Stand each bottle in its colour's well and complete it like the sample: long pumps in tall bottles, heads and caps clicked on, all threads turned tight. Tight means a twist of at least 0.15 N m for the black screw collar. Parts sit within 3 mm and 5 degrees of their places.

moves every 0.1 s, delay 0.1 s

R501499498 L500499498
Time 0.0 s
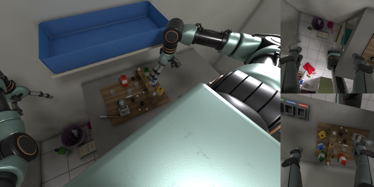C559 R533626358500600500421500439126t500425646i512574647m488574647e605567324 L363643317500600500580500561126t500575645i512426647m488426647e411594253 E463559

L502500493500501500500
L504501486501502500500
L508506474501505501500
L512511461501509502500
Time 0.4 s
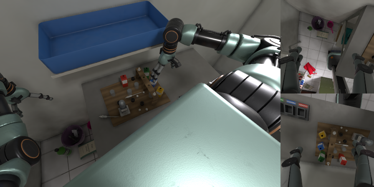C559 R533627358500600500421500439126t500425646i512574647m488574647e605568323 L363643314500600500580500560126t500575645i512426647m488426647e411597251 E463559

L514516452501513503500
L516518446501516503500
L517516445501519504500
L517512445502520505500
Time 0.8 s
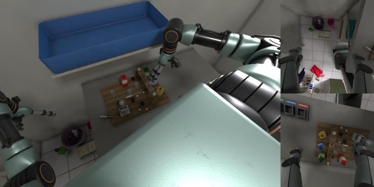C559 R533627358500600500421500439126t500425646i512574647m488574647e605568324 L370650294495600503591503542126t500575645i512426647m488426647e418614235 E463559

L517508444501520505500
R501498498 L517503444500520505500
L517499444500520505500
L517495444500519504500
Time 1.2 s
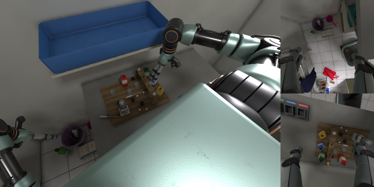C559 R533626358500600500421500439126t500425646i512574647m488574647e604568324 L377653271488599507598511514126t500575645i512426647m488426647e425625210 E463559

L516493447500516504500
L515494450500513503500
L512496460500509502500
L509499471499506501500
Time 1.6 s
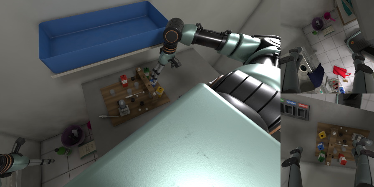C559 R533626358500600500421500439126t500425646i512574647m488574647e604568324 L383651253484598510598516494126t500575645i512426647m488426647e421621179 E463559

L505500485
L502500494
hold
hold
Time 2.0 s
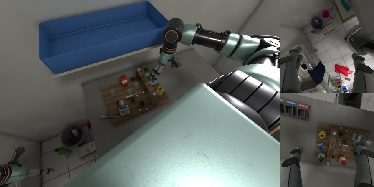C559 R533626358500600500421500439126t500425646i512574647m488574647e604569324 L386650245484598510598517488126t500575645i512426647m488426647e417613166 E463559

hold
hold
L500499498
L500499498
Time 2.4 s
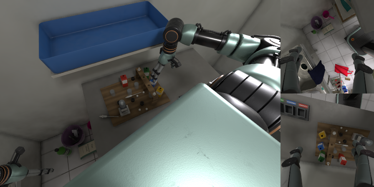C559 R533626358500600500421500439126t500425646i512574647m488574647e605568324 L386650245484598510598517488126t500575645i512426647m488426647e417613165 E463559

L500499498
hold
hold
B500500499
B500497493
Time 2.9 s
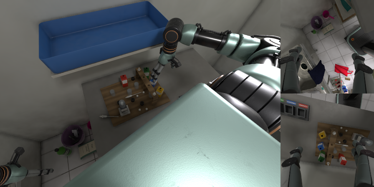C559 R533626358500600500421500439126t500425646i512574647m488574647e604568324 L385650245484598510598517488126t500575645i512426647m488426647e416613165 E463559

B500493482
B499488469
B499484458
B499479447
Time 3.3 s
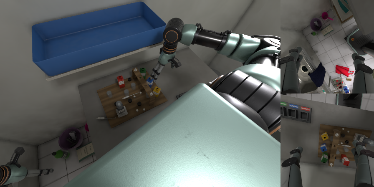C559 R533626358500600500421500439126t500425646i512574647m488574647e606568325 L386651245484598510598517488126t500575645i512426647m488426647e417612165 E463559

B498476438
B497473429
B497472426
B497469419
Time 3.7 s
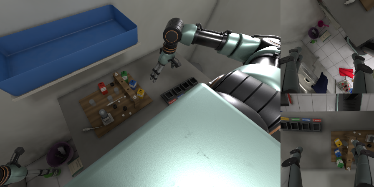C559 R533626358500600500421500439126t500425646i512574647m488574647e605568324 L386650244484598510598517488126t500575645i512426647m488426647e416612164 E463559

B497469419
B497470421
B497470421
B498472426
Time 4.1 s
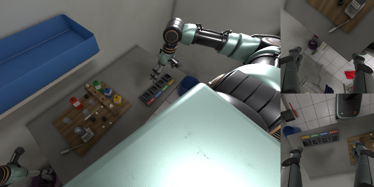C559 R533626358500600500421500439126t500425646i512574647m488574647e605568324 L385650244484598510598517488126t500575645i512426647m488426647e416612164 E463559

B498474432
B498477439
B498480448
B499485459
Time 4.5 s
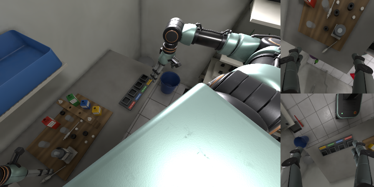C559 R532626358500600500421500439126t500425646i512574647m488574647e604568324 L385650244484598510598517488126t500575645i512426647m488426647e416613164 E463559

B499490472
B500494483
B501497492
B502497490
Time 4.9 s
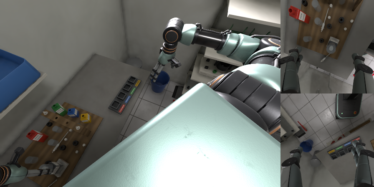C559 R532626358500600500421500439126t500425646i512574647m488574647e604568324 L385650244484598510598517488126t500575645i512426647m488426647e415612164 E463559

B503494480
B504490467
B506487455
B507484446
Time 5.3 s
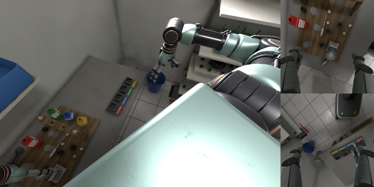C559 R533626359500600500421500439126t500425646i512574647m488574647e606569325 L386651245484598510598517488126t500575645i512426647m488426647e417613166 E463559

B508481437
B509479429
B510478425
B510477421
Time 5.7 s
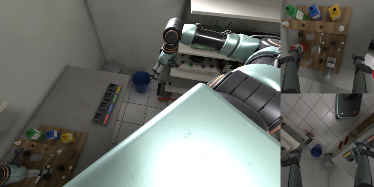C559 R533626358500600500421500439126t500425646i512574647m488574647e608568323 L385650245484598510598517488126t500575645i512426647m488426647e415613168 E463559

B510476419
B510476418
B510476420
B509477425
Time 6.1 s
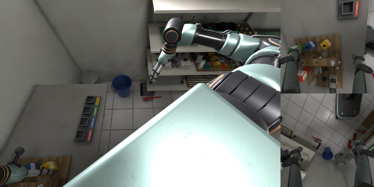C559 R533626358500600500421500439126t500425646i512574647m488574647e605568324 L386650245484598510598517488126t500575645i512426647m488426647e416612164 E463559

B508480434
B507482440
B507485449
B505489460
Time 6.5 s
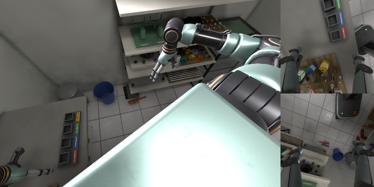C559 R532626358500600500421500439126t500425646i512574647m488574647e604568324 L385650244484598510598517488126t500575645i512426647m488426647e416612164 E463559

B504492472
B502496484
hold
hold
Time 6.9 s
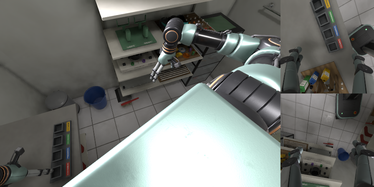C559 R532626358500600500421500439126t500425646i512574647m488574647e604568324 L385650244484598510598517488126t500575645i512426647m488426647e415613164 E463559

hold
hold
hold
hold
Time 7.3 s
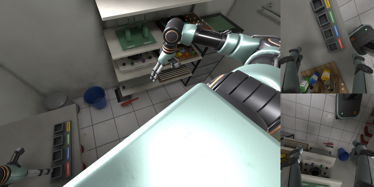C559 R533626358500600500421500439126t500425646i512574647m488574647e605568325 L386650245484598510598517488126t500575645i512426647m488426647e416613165 E463559

E505500
E523499
E552497
E585495
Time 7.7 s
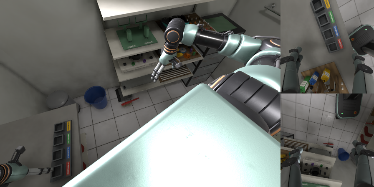C559 R536626357500600500419500441126t500425646i512574647m488574647e607568322 L386650247484598510597517486126t500575645i512426647m488426647e414613167 E464559

E616493
E641492
E655491
E658491
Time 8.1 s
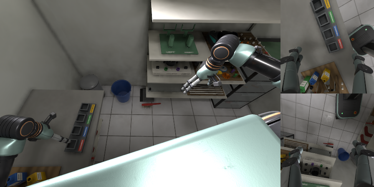C558 R583627332500600500402500479126t500425646i512574647m488574647e634569271 L402651293490598516583517448126t500575645i512426647m488426647e395613207 E488558

E650492
E634493
E609494
E574496
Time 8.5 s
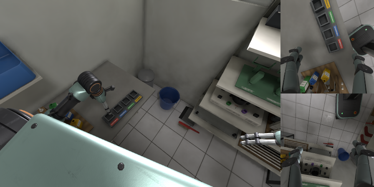C556 R627627263500600500409500542126t500425646i512574647m488574647e630569183 L458651340501598519535517408126t500575645i512426647m488426647e401614276 E525556

hold
hold
hold
hold
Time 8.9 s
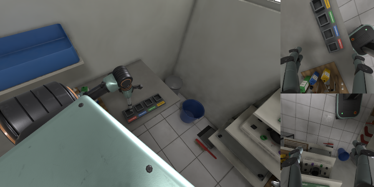C555 R630628230500600500423500563126t500425646i512574647m488574647e614570153 L486652347506598518511517402126t500575645i512426647m488426647e415614299 E540555

hold
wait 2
L486505499500502503500t500492500i500508500m500508500
L471512498501505507500t500488500i500512500m500512500
L457518496501509512500t500489500i500511500m500511500
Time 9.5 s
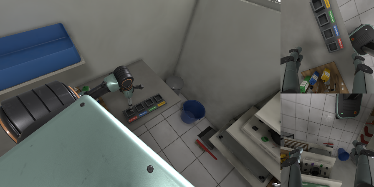C555 R630628230500600500423500564126t500425646i512574647m488574647e613570152 L486652347506598518510517402126t500575646i512426647m488426647e414612300 E540555

L449520495500512516500t500491500i500511500m500511500
L445522496499514520500t500493500i500511500m500511500
L446523497499515522500t500494500i500511500m500511500
L446524496498515523500t500494500i500511500m500511500
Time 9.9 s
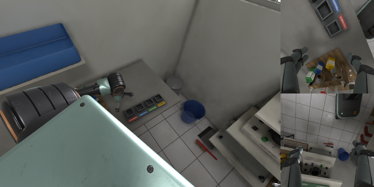C555 R630628230500600500423500564126t500425646i512574647m488574647e614570152 L465661346486597519490518402098t500559646i512444647m488444647e402601301 E540555

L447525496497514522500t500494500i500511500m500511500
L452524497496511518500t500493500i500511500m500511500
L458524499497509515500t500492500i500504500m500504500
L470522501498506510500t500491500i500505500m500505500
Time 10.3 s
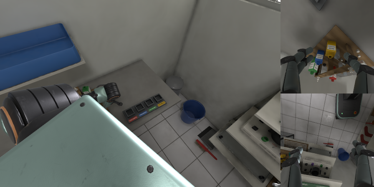C555 R630628230500600500423500564126t500425646i512574647m488574647e613570152 L443671345462590520467507406078t500552646i512457647m488457647e399601294 E540555

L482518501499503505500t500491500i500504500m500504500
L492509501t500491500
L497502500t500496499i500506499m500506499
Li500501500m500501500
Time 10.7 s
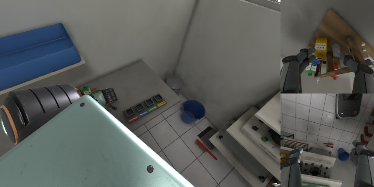C555 R631628230500600500423500564126t500425646i512574647m488574647e614570152 L434679345454587520461501408064t500542646i512461647m488461647e400604289 E540555

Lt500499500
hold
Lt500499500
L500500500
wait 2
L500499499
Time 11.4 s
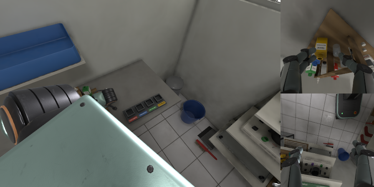C555 R630628230500600500423500564126t500425646i512574647m488574647e614570152 L434679346454587520461501408058t500538645i512463647m488463647e400604289 E540555

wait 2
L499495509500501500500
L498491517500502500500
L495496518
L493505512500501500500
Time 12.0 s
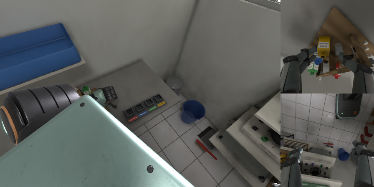C555 R630628230500600500423500564126t500425646i512574647m488574647e614570152 L434677349455587521460501409058t500538645i512463647m488463647e399602293 E540555

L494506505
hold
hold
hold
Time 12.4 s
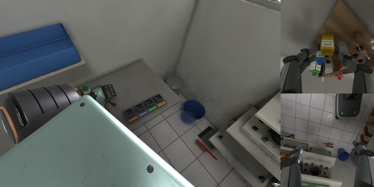C555 R630628230500600500423500564126t500425646i512574647m488574647e614570152 L432679352455587521459501409058t500538645i512463647m488463647e399602294 E540555

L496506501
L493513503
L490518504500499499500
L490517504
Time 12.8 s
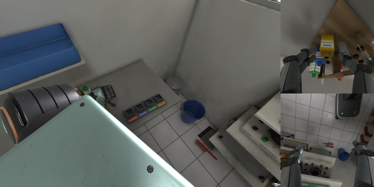C555 R630628230500600500423500564126t500425646i512574647m488574647e614570152 L431681353455587521459501409058t500538645i512463647m488463647e400603293 E540555

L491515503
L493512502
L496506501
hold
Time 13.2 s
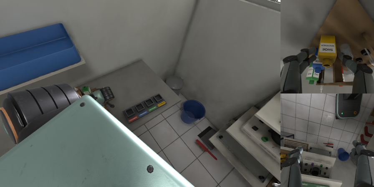C555 R630628230500600500423500564126t500425646i512574647m488574647e614570152 L428688355455587521460501409058t500538645i512463647m488463647e402605292 E540555

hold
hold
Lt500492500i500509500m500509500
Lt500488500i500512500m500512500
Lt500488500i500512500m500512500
